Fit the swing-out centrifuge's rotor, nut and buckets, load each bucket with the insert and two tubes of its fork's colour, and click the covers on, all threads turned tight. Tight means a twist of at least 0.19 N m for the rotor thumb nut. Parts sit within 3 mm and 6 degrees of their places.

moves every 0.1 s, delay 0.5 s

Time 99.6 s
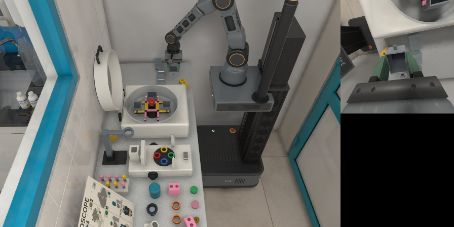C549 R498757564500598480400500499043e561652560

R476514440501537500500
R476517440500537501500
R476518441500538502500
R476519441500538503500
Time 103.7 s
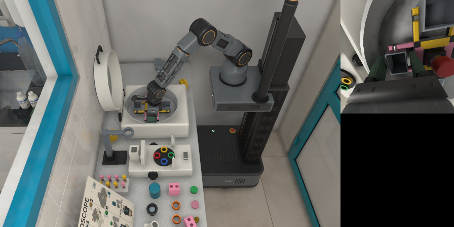C549 R468784493481598499497501600057e531677525

R501479501500500500512
R502466504
R504458510501499499500
R512458523502497497500
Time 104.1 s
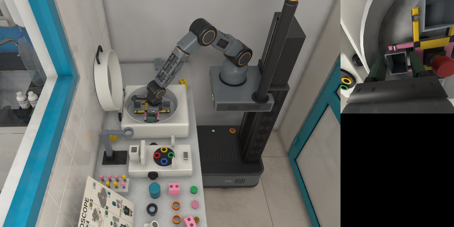C549 R468783493481598499497501600057e531677525

R520465537502495495500
R526481548503494493500
R529496554503493492500
R530507556503493492500
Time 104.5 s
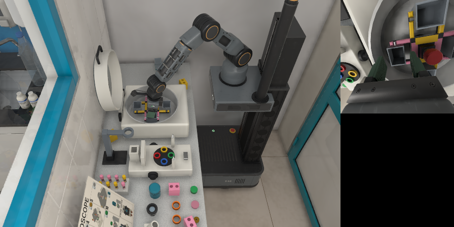C549 R469770495481598499497501600058e537670529

R531510557503493492500
R531511557503493492500
R530511556503492492500
R530512556503492492500
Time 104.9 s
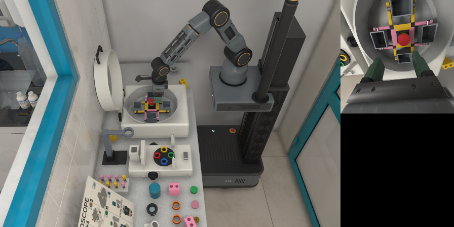C549 R480761513490599501488498599069e546660540

R531512556502493492500
R531512556502493492500
R530514555502493492500
R528520552502493492500
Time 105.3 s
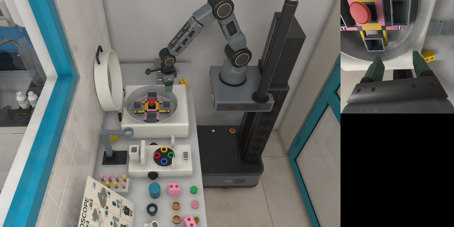C549 R493765537501600504477497597069e551656548

R525526545501494493500
R518531532501495495500
R510532519501497497500
R504526509
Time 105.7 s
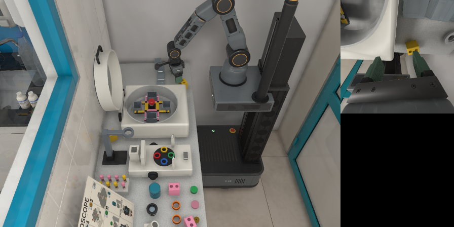C549 R506770560511599506467498594069e553655556

R501518503
R501509500
hold
hold
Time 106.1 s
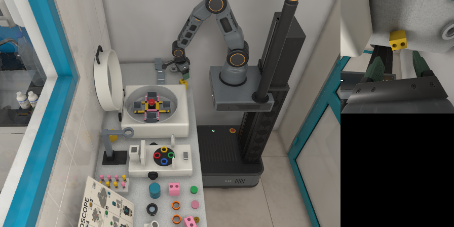C549 R514784575518598508460500592069e545659563

hold
R499505500
R499511500
R499514500500500499500
